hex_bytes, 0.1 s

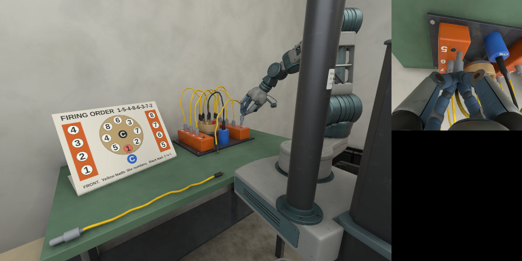R 269 182 980, -46 78 42, -88 -48 -7, 0, tips 0 -6 159, 10 0 159, 0 12 158, -12 0 158. Base. Camera 355, -1 27 96, 100 5 0

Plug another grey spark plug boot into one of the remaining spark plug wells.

7F4802810807805806FFF8008077F37F98007EC8007F97F38078007F3800800800
